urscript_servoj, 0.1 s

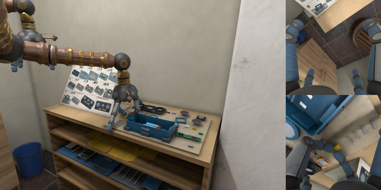R joints -58 73 103 106 116 77 49, 670 -200 20, 14 -2 -99, 20 98 0, 7, tips 0 -13 163, 146 0 158, 0 14 164, -142 0 161. L joints 61 99 -91 116 -82 85 -35, 609 297 262, 0 0 -100, 0 -100 0, 195, tips 0 110 179, 110 0 179, 0 -110 179, -110 0 179. Torso joints 410. Camera -52 -509 373, 91 29 -29, 30 -95 1
servoj([-1.0120, 1.2718, 1.7945, 1.8495, 2.0250, 1.3406, 0.8563]) # right
rq_move(246) # right
set_thumb([0.000, -0.013, 0.163]) # right
set_index([0.146, 0.000, 0.158]) # right
set_middle([0.000, 0.014, 0.164]) # right
set_ring([-0.142, 0.000, 0.161]) # right
servoj([1.0590, 1.7320, -1.5913, 2.0209, -1.4375, 1.4828, -0.6158]) # left
rq_move(0) # left
set_thumb([0.000, 0.110, 0.179]) # left
set_index([0.110, 0.000, 0.179]) # left
set_middle([0.000, -0.110, 0.179]) # left
set_ring([-0.110, 0.000, 0.179]) # left
set_torso([0.410])

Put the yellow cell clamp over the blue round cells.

servoj([-1.0116, 1.2782, 1.7893, 1.8548, 2.0179, 1.3455, 0.8538]) # right
rq_move(255) # right
set_thumb([0.000, -0.010, 0.160]) # right
set_index([0.138, 0.000, 0.164]) # right
set_middle([0.000, 0.008, 0.159]) # right
set_ring([-0.139, 0.000, 0.163]) # right
